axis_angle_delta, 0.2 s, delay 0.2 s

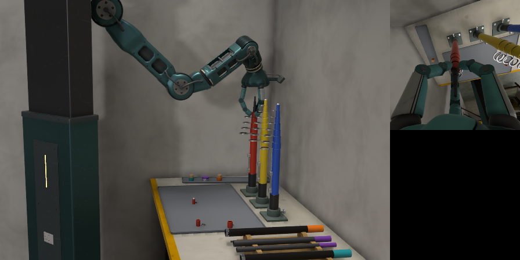R 487 -328 307, 0 0 -100, -100 -2 0, 17, tips 0 -16 152, 15 9 152, -14 8 152. Base. Camera -1062 -1232 548, 79 59 -17, 61 -80 1

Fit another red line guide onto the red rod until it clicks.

position: 0.0 -0.1 1.3; gripper: 2.4; thumb: 0.0 -0.4 -0.1; index: 0.2 0.1 0.0; middle: -0.3 0.2 0.0
base: 0.0 0.0 0.0
